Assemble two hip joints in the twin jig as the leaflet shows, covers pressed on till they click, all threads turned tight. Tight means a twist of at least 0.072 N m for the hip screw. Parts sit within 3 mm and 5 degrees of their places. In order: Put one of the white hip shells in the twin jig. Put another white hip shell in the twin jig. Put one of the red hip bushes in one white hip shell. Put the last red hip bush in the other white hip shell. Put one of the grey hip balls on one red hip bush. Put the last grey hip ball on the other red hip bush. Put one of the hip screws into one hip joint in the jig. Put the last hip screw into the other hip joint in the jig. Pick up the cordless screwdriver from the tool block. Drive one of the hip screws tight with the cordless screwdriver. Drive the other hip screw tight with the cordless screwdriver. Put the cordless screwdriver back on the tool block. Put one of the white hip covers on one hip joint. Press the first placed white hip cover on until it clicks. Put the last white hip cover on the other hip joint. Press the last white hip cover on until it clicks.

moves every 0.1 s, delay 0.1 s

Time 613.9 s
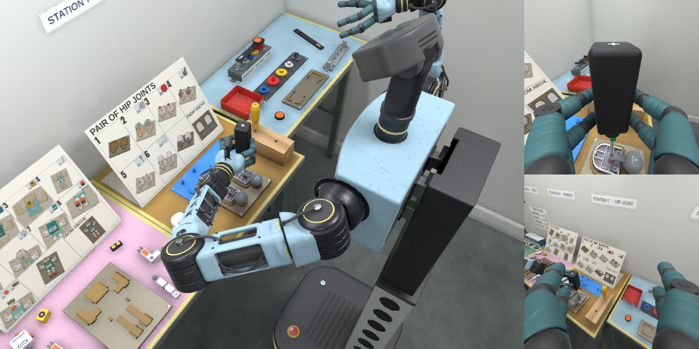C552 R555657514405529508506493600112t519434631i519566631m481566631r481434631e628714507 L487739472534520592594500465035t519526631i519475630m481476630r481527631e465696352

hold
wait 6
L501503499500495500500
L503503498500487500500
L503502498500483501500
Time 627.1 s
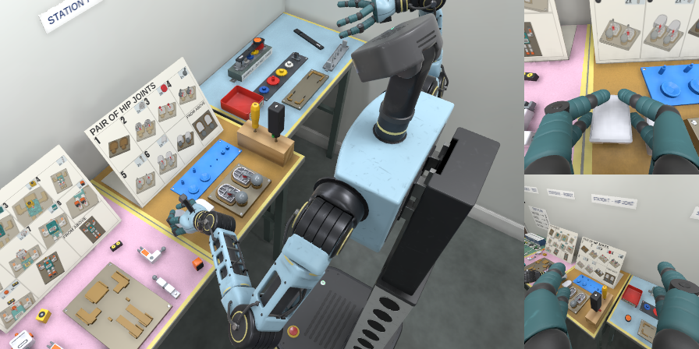C552 R555657514405529508506493600112t519434631i519566631m481566631r481434631e628714507 L439773432437557552564500577008t519515628i519490626m481469631r481531631e498730332

L539476535500497500500e509518529
L548485545500497500500e515525541
L553490549500497500500e519525547
L554493549500497500500e523524551
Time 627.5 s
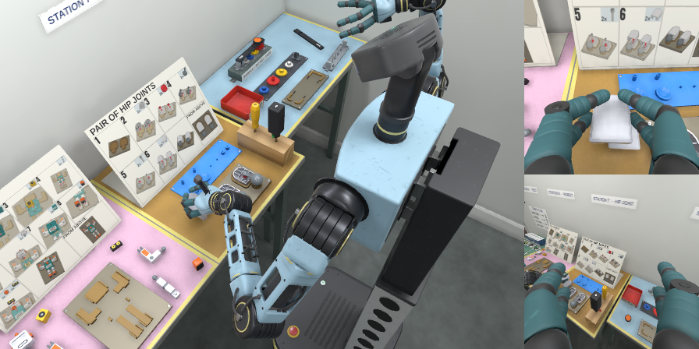C552 R555657514405529508506493600112t519434631i519566631m481566631r481434631e628714507 L451766443436558550561500579008t519515628i519490626m481469631r481531631e500735338

L555493549500497500500e525520552
L555493549501497500500e526516554
L555493549501497500500e527512555
L554494548501497500500e528507554
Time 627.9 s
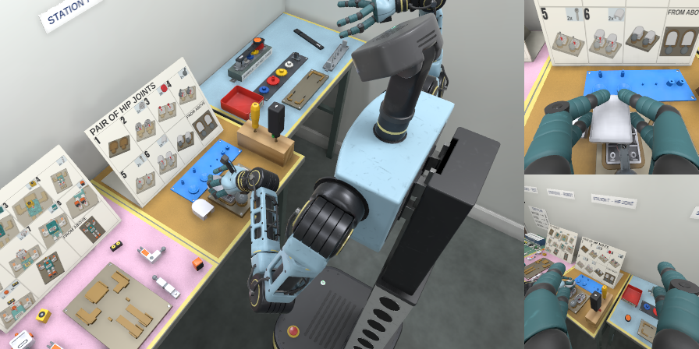C552 R555657514405529508506493600112t519434631i519566631m481566631r481434631e628714507 L468764459434558548558500581008t519515628i519490626m481469631r481531631e508742355

L551496546501497500500e527503551
L540505535500498500500
L526512522
L514513510
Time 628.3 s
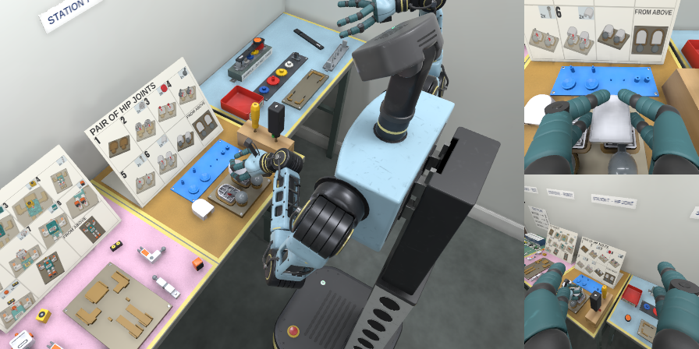C552 R555657514405529508506493600112t519434631i519566631m481566631r481434631e628714507 L483764473432558545555500583008t519515628i519490626m481469631r481531631e516743371

hold
L502503500501500500500
hold
hold
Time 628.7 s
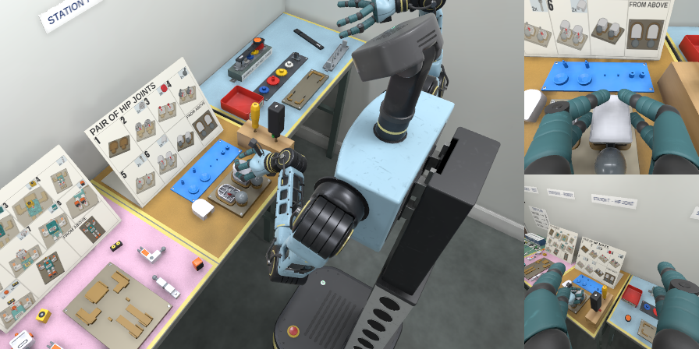C552 R555657514405529508506493600112t519434631i519566631m481566631r481434631e628714507 L486767475432557545555500583008t519515628i519490626m481469631r481531631e518743374

hold
hold
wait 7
L500503498500499500500
L499507498501498500500
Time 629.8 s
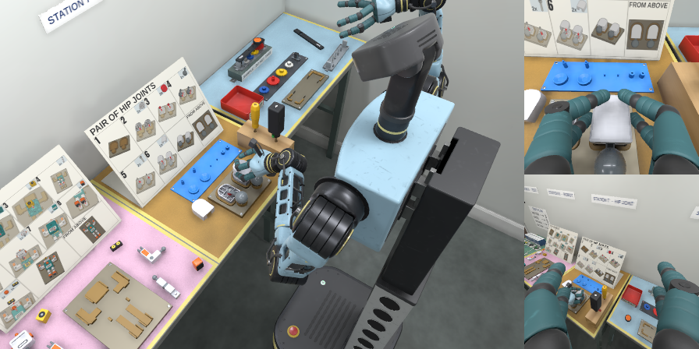C552 R555657514405529508506493600112t519434631i519566631m481566631r481434631e628714507 L486767475432557545555500583008t519515628i519490626m481469631r481531631e518743374

L499509498
L500510498501498500500
L500509498500499500500
L500508498
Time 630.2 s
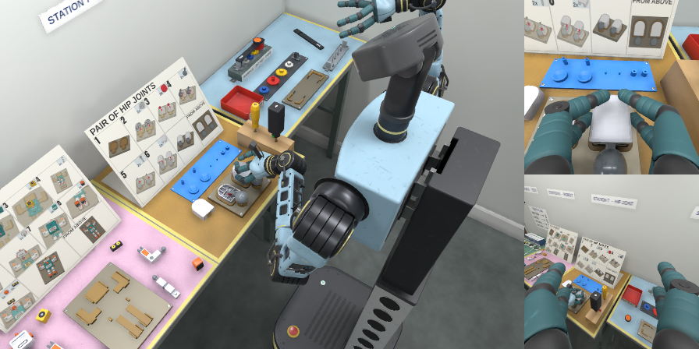C552 R555657514405529508506493600112t519434631i519566631m481566631r481434631e628714507 L485770475431557544553499585008t519515628i519490626m481469631r481531631e519744374

L500505499t500506501i500493502m500517496r500484496
Lt500516503i500481505m500503499r500497499
Lt500522503i500473505m500494500r500507500
Lt500518502i500476504m500492500r500508500
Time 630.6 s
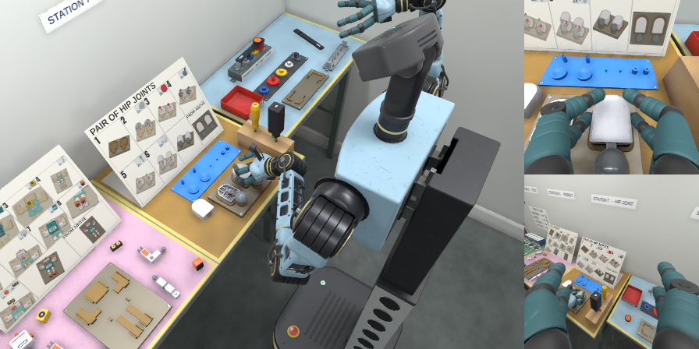C552 R555657514405529508506493600112t519434631i519566631m481566631r481434631e628714507 L485771475431557544553499585028t519525630i519480629m481468631r481532631e519744374

Lm500492500r500508500
Li500493500m500496500r500504500
hold
hold
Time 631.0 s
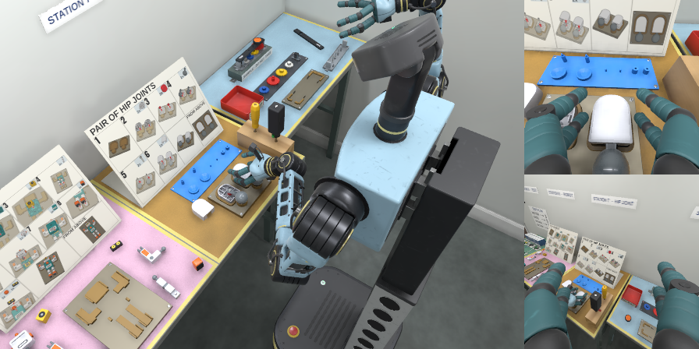C552 R555657514405529508506493600112t519434631i519566631m481566631r481434631e628714507 L485771475431557544553499585061t519539631i519461631m481461631r481539631e519744374

hold
hold
hold
L500500498
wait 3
L500490498
L501482500
L506480509e500497512
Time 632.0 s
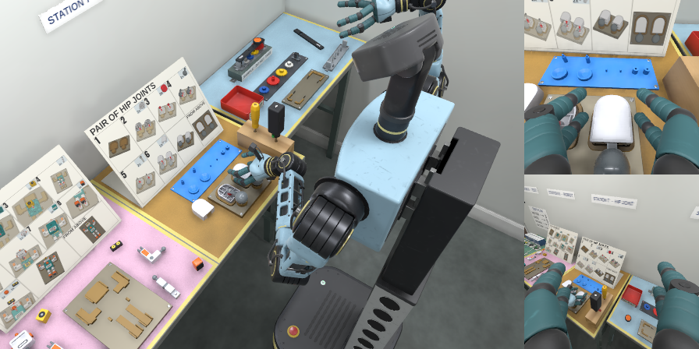C552 R555657514405529508506493600112t519434631i519566631m481566631r481434631e628714507 L485770475431557544553499585062t519539631i519461631m481461631r481539631e519744374

L511484518e503495522
L514493522e505494525
L513501521
L509508513
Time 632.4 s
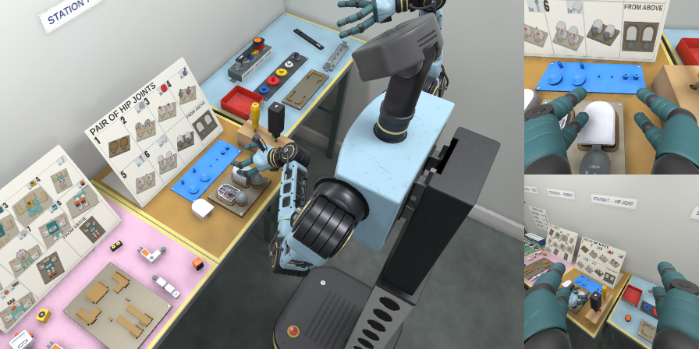C552 R555657514405529508506493600112t519434631i519566631m481566631r481434631e628714507 L488766480431557544553499585062t519539631i519461631m481461631r481539631e520742379

L505510506
L502512501m500501500
L501515499
Lm500504501
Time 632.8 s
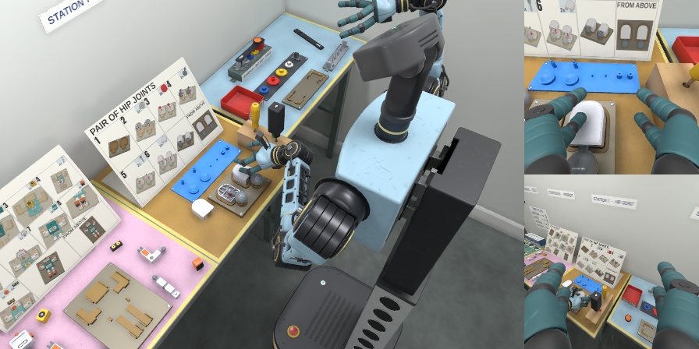C552 R555657513405529508506493600112t519434631i519566631m481566631r481434631e628714507 L490768483430556544553501585062t519539631i519461631m481458630r481539631e521741383

Lm500505501
L500513498m500506501
Lm500507501
Lm500508501
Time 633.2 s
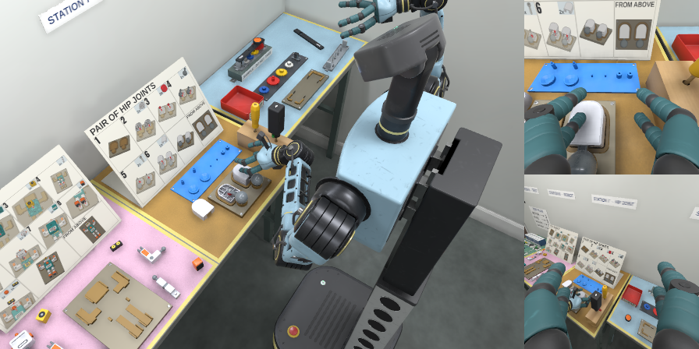C552 R556657513405529508506493600112t519434631i519566631m481566631r481434631e628714507 L490768483429555543554503584062t519539631i519461631m481457630r481539631e522741383

Lm500509501
hold
Lm500510502
Lm500511502
L499507498
L499498498m500512501
L495490494
L488482488503501496500m500512500
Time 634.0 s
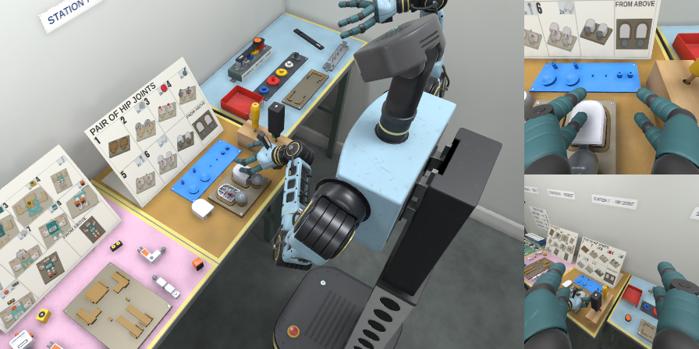C552 R556657513405529508506493600112t519434631i519566631m481566631r481434631e628714507 L490768483429556543554503584062t519539631i519461631m481459632r481539631e522741383

L478480476503502498500m500503499r500499500e484505474
L467487463502503499500m500496499e477505461
L458496453501504500500m500493499e473503451
L452501448500504500500e472500445
